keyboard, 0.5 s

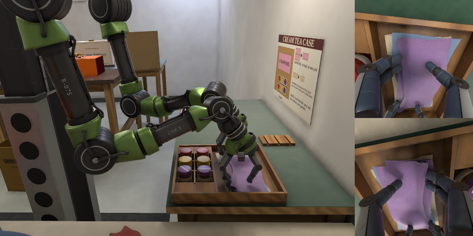R 171 450 642, 0 100 -1, -99 0 13, 46, tips 0 -32 146, 12 31 147, -12 31 147. L 185 448 797, 0 100 -1, 100 0 -6, 46, tips 0 32 145, 12 -31 147, -12 -31 147. Base. Camera 487, -2 35 93, 100 5 0

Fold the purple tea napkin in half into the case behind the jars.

R> d1 f8 L> d1 f8 s1
